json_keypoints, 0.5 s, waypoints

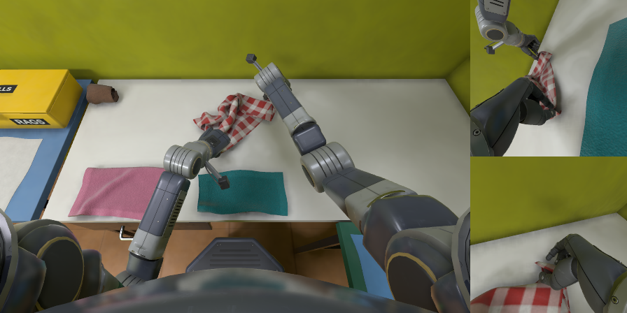R 708 -140 808, 21 18 -96, 65 -76 0, 15, tips 15 25 125, 15 68 126, 6 44 75, -10 40 66, -21 39 60. L 445 56 821, 27 11 -96, -76 64 -14, 0, tips 14 -40 125, 16 -53 126, 6 -45 62, -10 -43 56, -22 -42 51. Base. Head 0 62. Camera 98 0 1440, 47 0 -88, 0 -100 0
{"right": {"points": [682.9, -160.8, 923.2, 696.6, -126.1, 807.7, 719.5, -153.2, 807.8], "thumb": [14.9, 25.5, 124.5], "index": [15.1, 68.4, 125.6], "middle": [6.3, 43.5, 74.7], "ring": [-9.6, 39.8, 66.3], "little": [-21.3, 39.0, 59.9]}, "left": {"points": [413.1, 42.3, 935.9, 437.9, 62.3, 819.7, 453.0, 49.5, 822.5], "thumb": [14.4, -39.6, 125.0], "index": [16.3, -53.4, 126.1], "middle": [6.2, -44.9, 62.3], "ring": [-10.1, -42.8, 56.0], "little": [-21.7, -41.6, 50.8]}, "base": [0.0, 0.0, 0.000], "head": [-0.001, 1.083]}

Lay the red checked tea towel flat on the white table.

{"right": {"points": [684.3, -160.0, 917.0, 698.8, -126.2, 801.5, 720.4, -151.7, 801.6], "thumb": [14.9, 28.5, 124.5], "index": [15.1, 65.4, 125.6], "middle": [6.2, 42.9, 74.2], "ring": [-9.7, 39.7, 66.3], "little": [-21.1, 38.9, 60.1]}, "left": {"thumb": [16.0, -54.3, 120.4], "index": [18.8, -38.9, 121.0], "middle": [6.2, -44.4, 62.6], "ring": [-10.2, -43.1, 55.9], "little": [-21.1, -41.1, 50.8]}, "base": [-0.1, 0.0, 0.000], "head": [-0.001, 1.081]}
